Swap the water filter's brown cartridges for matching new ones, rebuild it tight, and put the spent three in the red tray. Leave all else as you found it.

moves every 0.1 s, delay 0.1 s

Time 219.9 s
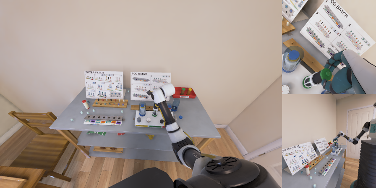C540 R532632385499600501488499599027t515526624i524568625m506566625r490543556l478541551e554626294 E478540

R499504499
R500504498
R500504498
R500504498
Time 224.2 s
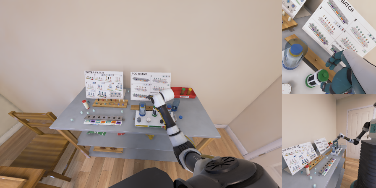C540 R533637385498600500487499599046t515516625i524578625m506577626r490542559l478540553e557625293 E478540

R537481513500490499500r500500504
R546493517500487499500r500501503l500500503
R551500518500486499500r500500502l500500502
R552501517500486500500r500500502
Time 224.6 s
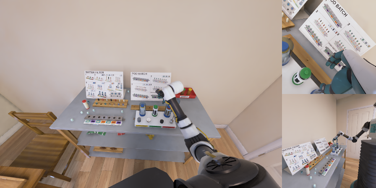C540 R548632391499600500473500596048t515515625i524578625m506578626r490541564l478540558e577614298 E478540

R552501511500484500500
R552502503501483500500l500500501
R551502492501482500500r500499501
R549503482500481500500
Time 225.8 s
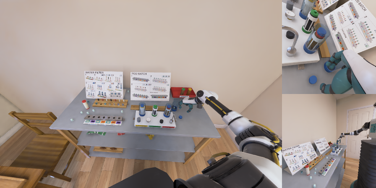C540 R591657382499600500427499569048t515515625i524578625m506578626r490540566l478539559e604595289 E478540

R498522499500500499500
R499508499
hold
hold
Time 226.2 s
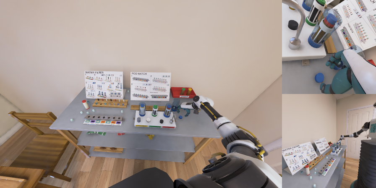C540 R591666382500600500427500568048t515515625i524578625m506578626r490540566l478539559e600600290 E478540

R499497499
R499503499t501503499i500499500m500498499
R499513500t501509499i500496500m500495499r500501498l501500499
R499521500t500503500i500499500m500498500r500501500l501500500
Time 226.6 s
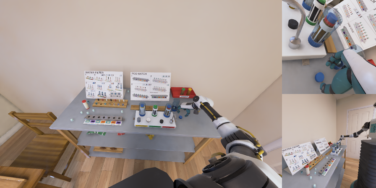C540 R591668382500600500427500569043t515519624i524577625m506576625r490540566l479539559e599601290 E478540

R499521499t500509499i500495499m500495499r500500498l500500499
R499517499t500497500i500501500m500501500r500500501l500500501
R499513499i500501500
R499508500
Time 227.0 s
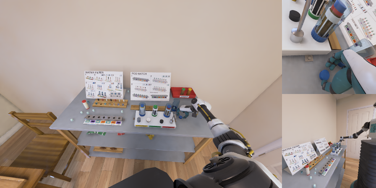C540 R591676382500600500427500568040t515520624i524575625m506575625r490540566l479539559e594605292 E478540

hold
R499499499
hold
hold
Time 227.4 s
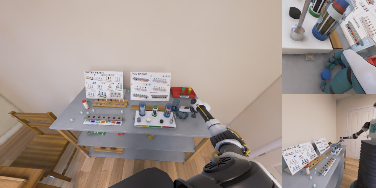C540 R591677382500600500427500568043t515518624i524576625m506576625r490540566l479540560e593605293 E478540

Rt500504500i500496500m500496500
hold
Ri500496500m500496500
Rt500503500i500496500m500496500
Ri500496500m500496500
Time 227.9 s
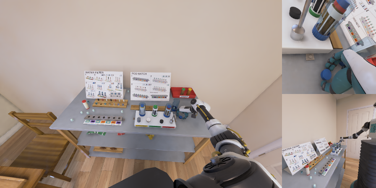C540 R591677382500600500427500569035t515522624i524572625m506571625r490540566l479540560e593605293 E478540

Rt500503500i500496500m500496500
Rt500503500i500496500m500496500
Ri500496500m500496500
Rt500503500i500496500m500496500
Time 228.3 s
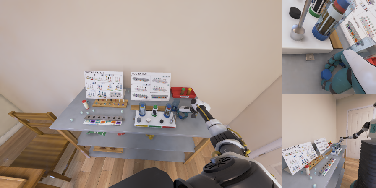C540 R591677382500600500427500569026t515525624i524566625m506566625r490540566l479540560e593605293 E478540

Rt499500500i500501500m500501500
Rt500505499i500499499m500499499r500500499l500500499
Rt500507498m500498499r500500497l500500497
Rt501507499i499497500m500497499
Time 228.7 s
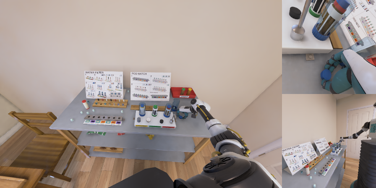C540 R592677382500600500427500569025t515526624i524566625m506566625r490540565l479540559e593605293 E478540

Ri499497500m500497499r500500497l501500497
Ri499496499r500500497
R499491499m500496499l500500498
R499480499r500500497l500500498
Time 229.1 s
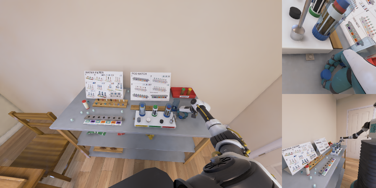C540 R591676382500600500427500569025t515526624i523566625m506565625r491540561l479540555e593605293 E478540

R500464499
R500452499r499501498l500501498
R499443499
R497440498
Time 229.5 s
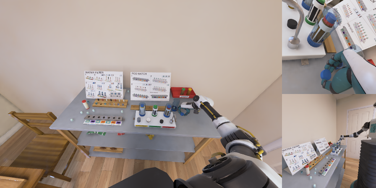C540 R591660382500600500427500569025t515526624i523566625m507565625r490541559l478541553e603596289 E478540

R492440499i500497500r500501499l500501499
R483443500
R471450501
R459460500
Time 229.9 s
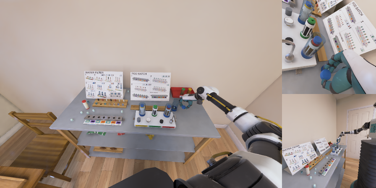C540 R586638383500600500427500568024t515526624i524566626m507565625r490542558l478541552e611580288 E478540

R449472501
R443483502
R440491503
R439494503
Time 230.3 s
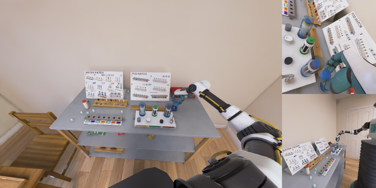C540 R565630383500600500427500569024t516526624i524566626m507565625r490542558l478542552e605591291 E478540

R440496503
R439496502
R443500502
R448507501
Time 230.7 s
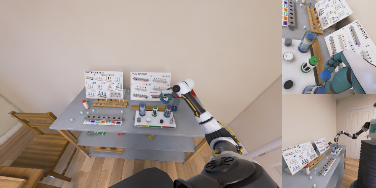C540 R542630384500600500427500569024t516526624i524566626m507565625r490542558l478542552e583610298 E478540

R461516501
R478523500
R493520499
R499511498
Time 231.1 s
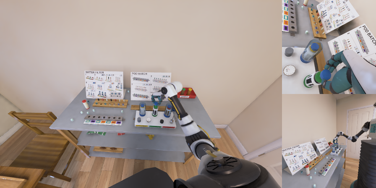C540 R532638385500600500427500569024t516526624i524566626m507565625r490542558l478542552e570618298 E478540

hold
Rm500498500r500501499
hold
hold
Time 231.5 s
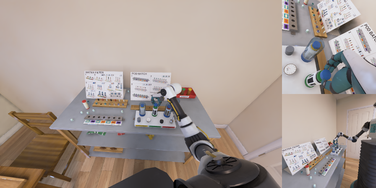C540 R532638385500600500427500569024t516526624i524566626m507565625r490542557l478542552e569619298 E478540

R499500500
R499502501
R499503501
R499503500
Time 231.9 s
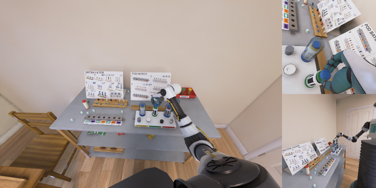C540 R532639385500600500427500569024t516526624i524566626m507565625r490543557l478542552e568619298 E478540

R499504499
R499504498
R499503499
R500502499
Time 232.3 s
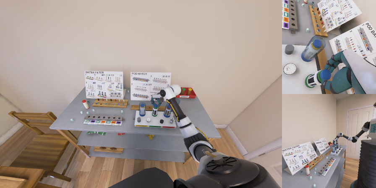C540 R532642385500600500427500569024t516526624i524566626m507565625r490543557l478542552e568619297 E478540

hold
R499498499
R499498499
hold
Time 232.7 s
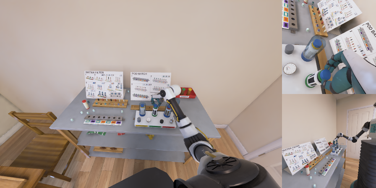C540 R532642386500600500427500569024t516526624i524566626m507565625r490543557l478542552e568619297 E478540

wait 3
Rt501505499
R499498499500499500500t500502500i500499500m500499500
Rt500499500i500501500m500501500
R500495499500499500500t500497500i500503500m500503500
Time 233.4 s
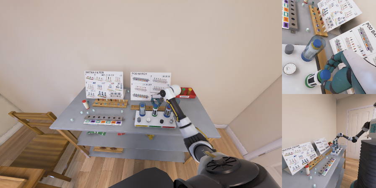C540 R532642385500600500427500568025t516525624i524566626m507565626r490543557l478542552e568619298 E478540

R500482499t500495500i500505500m500506500
R502468500500501500500t500484500i500517500m500518500r500500503l500499502
R511464504500503499500t500481500i500521500m500522500r500500504l501497503
R524471509500505499500r500500504l500499503
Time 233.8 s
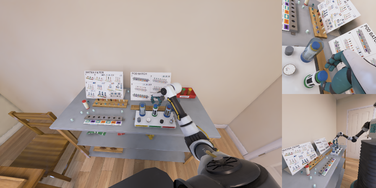C540 R532634386500600500427500568048t515515625i524578626m507578626r490542559l478541553e570616300 E478540

R538485515500506500500r500497504
R547498519500507500500r500498504l500500502
R552506521500507500500
R551507521501507500500r500500502
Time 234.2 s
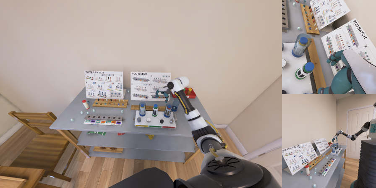C540 R548630392500600499433501574071t515504624i524589626m507590626r490540564l478540556e580608303 E478540

R551506521501508500500r500500502l500500502
R551506520501508500500
R550506520500508500500
R548507519500507499500l501500501
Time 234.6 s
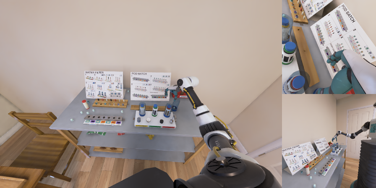C540 R568633401500600500441500581071t515504624i524589626m507590626r490540566l478539558e585601305 E478540

R538512515500506499500
R526516509501504499500
R511511504
R503503500
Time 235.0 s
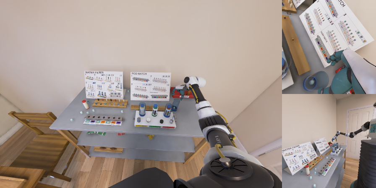C540 R582639407500600500447500585071t515504624i524589626m507590626r490540566l479539559e582598309 E478540

hold
hold
hold
hold
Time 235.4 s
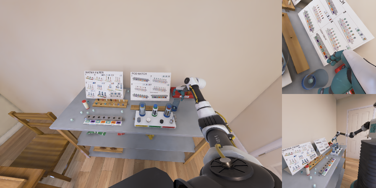C540 R583639407500600500447500585071t515504624i524589626m507590626r490540566l479539559e583598309 E478540

R500509499
R500520499
R500525498
R500520498
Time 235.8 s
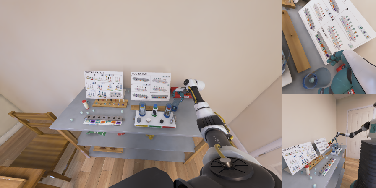C540 R583646407500600500447500585071t515504624i524589626m507590626r490540566l479539559e581599310 E478540

R500516498
R499512498500500500500
R499506498
hold
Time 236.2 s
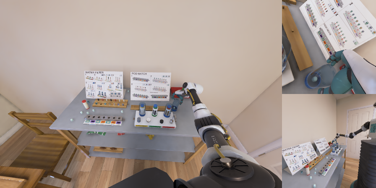C540 R583652407500600500447500585071t515504624i524589626m507590626r490540566l479539559e579600310 E478540

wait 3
Rt500505500i500496500m500495500
hold
Rt500505500i500496500m500495500
Rt499505500i500496500m500495500
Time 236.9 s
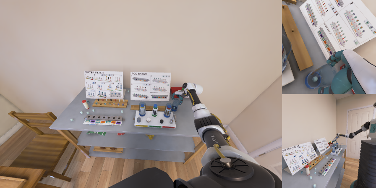C540 R583652407500600500447500585063t516508624i524586626m507585626r490540566l479539559e579600310 E478540

Ri500496500m500495500
Rt500504500i500496500m500495500
Rt500504500i500495500m500495500
R500497498500501500500t500499500i500495500m500494500
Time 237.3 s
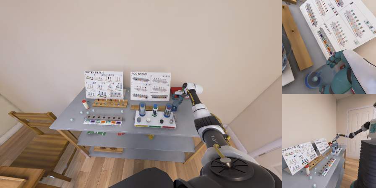C540 R583652407500600500447500585053t515512624i524580626m507580626r490540566l479539559e579600310 E478540

Ri500495500m500500499
R499498498500500500500t500508500i500497500m500497499r500500499
Rt502524497i499493499m500492498r500500497l500500498
Rt503536492i498487497m499484496
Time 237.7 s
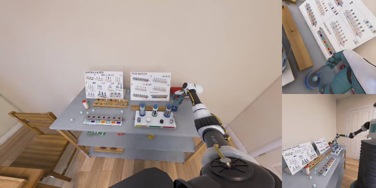C540 R583652407500600500447500585051t515513625i524578626m507578625r490540565l479539559e579600310 E478540

Rt503537491i498483497m499482495r500500497l501500497
Rt503537490i498480496m499480494r500500497
Rm500480494r500500497l501501498
R500491498i498481496r500500497l500500498
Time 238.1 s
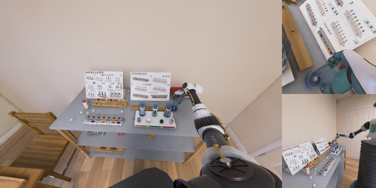C540 R583652407500600500447500585049t515514625i524578625m505578625r490540562l479540555e579600310 E478540

R500479498r500500497l500500498
R499463498
R496449497500499500500r500501497l500501498
R492442495500498500500
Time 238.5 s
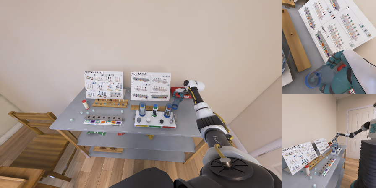C540 R583641407500600500447500585049t515514625i524578625m506578625r490540559l479540553e582598309 E478540

R486440493500496500500
R478444489500493500500r499501499l500501499
R470446487500491500500
R465451484500489500500
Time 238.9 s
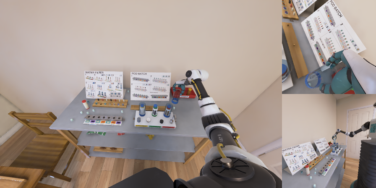C540 R575619404501600500440500580049t515514625i524578625m506578625r490541557l478541552e586594310 E478540

R459457481500488501500t502537489r500501499
R454466479500486501500
R449473477500485501500
R448481477499484500500
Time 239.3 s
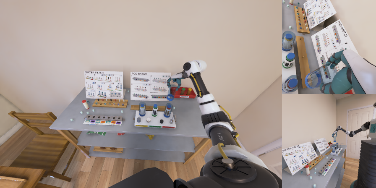C540 R558605396500600501427500568049t515514624i524578625m506578625r490542556l478542551e583594311 E478540

R446488476499484500500
R446496476499484500500
R449504478500485501500
R461513482500488501500
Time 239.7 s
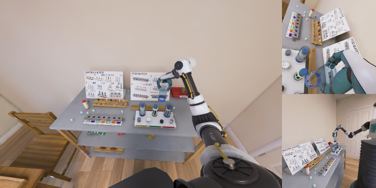C540 R538603387500600500414500551049t515514624i524578625m506578625r490542556l478542551e574600314 E478540

R477522489500493500500
R491521494500497500500
hold
R500501498
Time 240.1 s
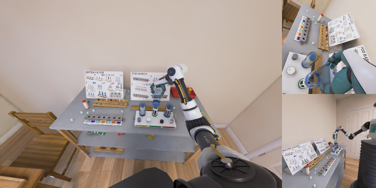C540 R532611385500600500411500545049t515514624i524578625m506578625r490542556l478542551e571605311 E478540

hold
R499498499
R499500499
R499508499
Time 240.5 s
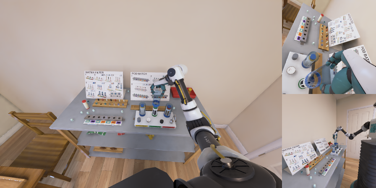C540 R532611385500600500411500545049t515514624i524578625m506578625r490542556l478542551e571605311 E478540

R500517499
R500524499
R500525498
R499526498
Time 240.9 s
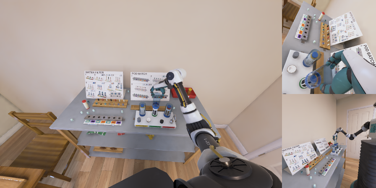C540 R532620385500600500411500545049t515514624i524578625m506578625r490542556l478542551e571608308 E478540

R499526498
R499526499
R499525499
R500523499
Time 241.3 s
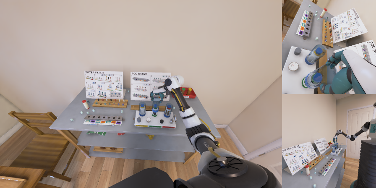C540 R532631385500600500411500545049t515514624i524578625m506578625r490542556l478542551e570612305 E478540

R499521498
R499517498
R499513498
R500506499
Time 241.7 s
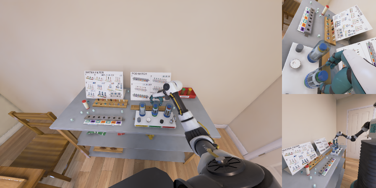C540 R532639385500600500411500545049t515514624i524578625m506578625r490542556l478542551e569615302 E478540

hold
hold
hold
R499498499500502500500
R499499499500504500500
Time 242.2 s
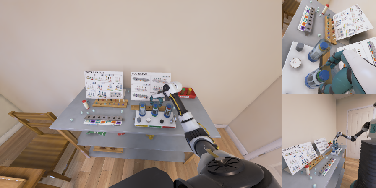C540 R532640385500600500411500546049t515514624i524578625m506578625r490542556l478542551e569615302 E478540

R499501499500509500500
R499501499500513500500
R499501499500518500500
R499501499500522500500
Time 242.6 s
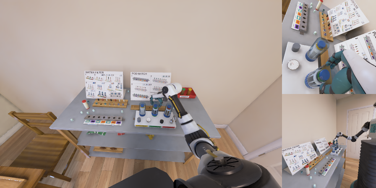C540 R532641385500600500420500560049t515514624i524578625m506578625r490542556l478542551e569617299 E478540

R499501499500527500500
R499501498500532499500
R499501498500537499500
R499502498500541499500
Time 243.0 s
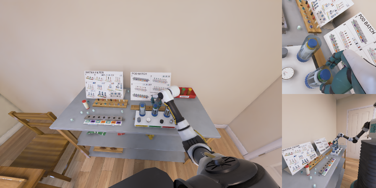C540 R532642385500600499451500587049t515514624i524578625m506578625r490542556l478542551e563624294 E478540

R500502499500543499500
R500502499500543499500
R500503499500543499500
R500502499500543499500
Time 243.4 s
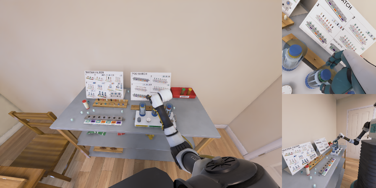C540 R532642385500600500508500600049t514514624i524578625m506578625r490542556l478542551e547629291 E478540

R500502499499543500500
R499502499499543500500
R499502499499544499500
R499502498499543499500
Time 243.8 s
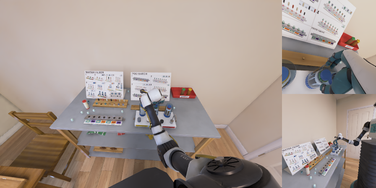C540 R532642385499600501562500578049t514514624i524577625m506578625r490542556l478542551e532626294 E478540

R499502498499543499500
R499502498499543500500
R499502498499543500500
R499502498499543500500t505537490r500501500
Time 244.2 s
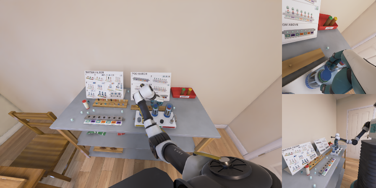C540 R533642385500600501595500531049t513514624i524577625m506578625r490542556l478542551e524619302 E478540

R498501498499534500500
R498501498499519500500
hold
hold
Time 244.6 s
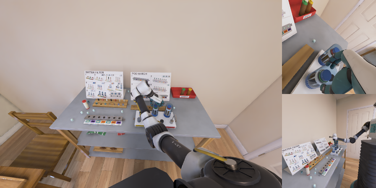C540 R532642385501600501600499500049t514514624i524578625m506578625r490543556l478542551e521613308 E478540

hold
Rt502519497i498490499m500490498
R499500499499498501500t499500500i500499500m500499500
Rt500498500i500502500m500502500
R499499499499495500500t500496500i500504500m500504500
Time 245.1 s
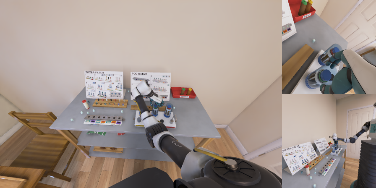C540 R532642385500600501600500501052t514512624i524579626m506579625r490543556l478542551e521613308 E478540

R498499499499477500500t500493500i500507500m500507500r500499502l500499501
R499499499500457500500t501495500i500506500m500507500r500498504l500499504
R500499498500445500500t501499500i500502500m501504500r500499503l500499503
R501498498500444500500m500499500r500499506l501498503
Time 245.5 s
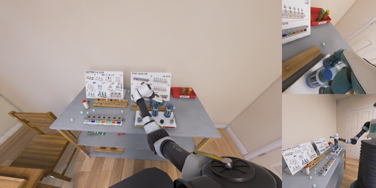C540 R532642385500600500588500547065t514507624i524586626m506587625r490541560l478540554e526621299 E478540

R500498498500443500500l501499504
R500498499500442500500t500501500i500499500m500498500r500499505l501499504
R499498499500443500500t500501500r500500502l500500503
R499498499500443501500r500500502
